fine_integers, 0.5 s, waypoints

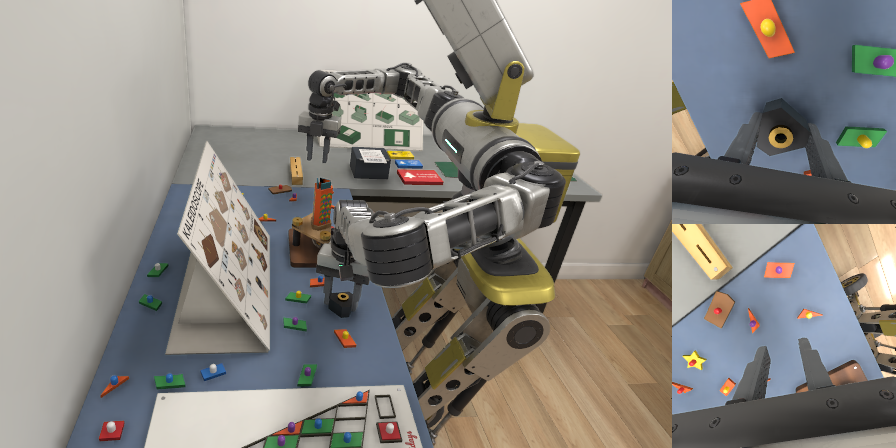R 340 -396 151, 0 0 -100, -94 34 0, 34. L 322 94 22, 0 0 -100, 92 -39 0, 49. Base. Camera 489 899 675, -15 -86 -49, -99 12 9
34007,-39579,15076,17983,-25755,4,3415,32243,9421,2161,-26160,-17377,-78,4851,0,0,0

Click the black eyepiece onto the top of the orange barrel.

34001,-39586,15087,17943,-25769,14,3415,32260,9258,5358,-26084,-17483,-79,3803,-5,-2,-1
